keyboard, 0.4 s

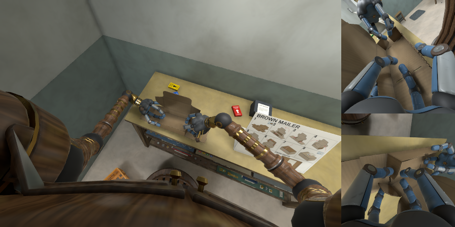R 117 847 384, -51 81 28, -26 -46 85, 32, tips 0 -31 178, 20 0 179, 0 20 179, -73 -1 185. L -59 866 464, 85 33 -40, -39 -10 -92, 130, tips 0 74 182, 15 0 179, 0 -76 179, -13 2 176. Base. Camera 916, 0 87 49, 100 0 0

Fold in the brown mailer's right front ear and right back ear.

R> a11 r1 s11 x5 L> x15 ring 0 -2 0
